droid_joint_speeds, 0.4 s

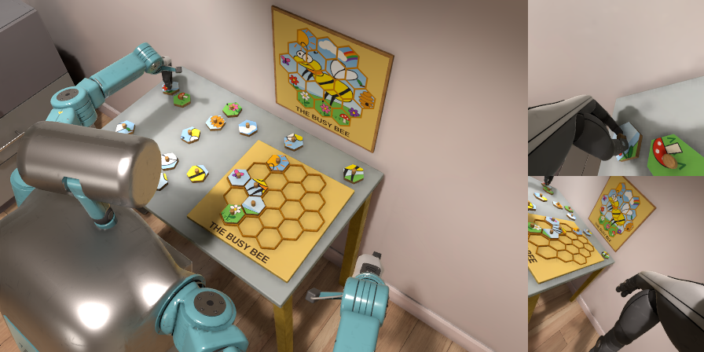R joints 76 119 -54 135 103 -50 7, 379 -404 192, 0 0 -100, 97 26 0, 96, tips 15 -12 123, 21 106 124, 4 106 125. L joints 88 46 -75 47 52 -57 49, 700 523 27, 0 0 -100, -77 -64 0, 1, tips 15 -34 124, 16 -57 125, 6 -44 73. Torso joints 169. Base. Camera -13 -525 1104, 44 40 -80, 62 -78 -5

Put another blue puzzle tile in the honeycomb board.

[0.00, 0.00, 0.00, 0.00, 0.01, 0.00, 0.00, 0.00, 0.000, 0.000, 0.000, 0.000, 0.000, 0.000, 0.000, 0.000, 0.000, 0.16, 0.09, -0.11, 0.18, 0.07, -0.13, 0.04, 1.00, 0.001, -0.003, -0.002, 0.001, 0.005, -0.001, 0.000, -0.001, -0.010, -0.001, 0.000, 0.000, 0.000]
